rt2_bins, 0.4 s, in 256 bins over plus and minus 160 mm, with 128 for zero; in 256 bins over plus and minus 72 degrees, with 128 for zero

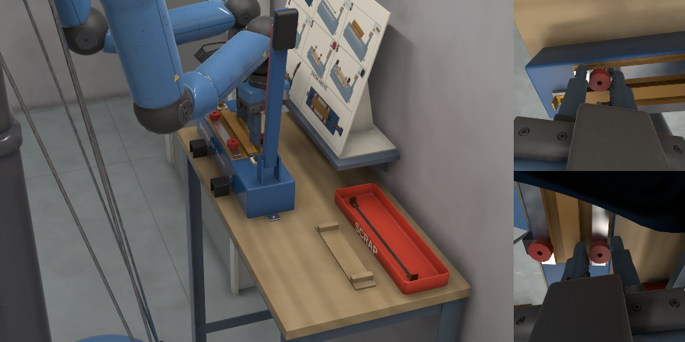R 431 -23 96, 0 0 -100, 100 5 0, 29. L 452 106 97, 0 0 -100, -46 -89 0, 29. Base. Camera -326 -1362 974, 41 74 -53, 88 -48 0

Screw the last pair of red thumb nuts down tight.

0 128 128 128 128 128 211 176 128 128 128 128 128 210 176 128 128 128
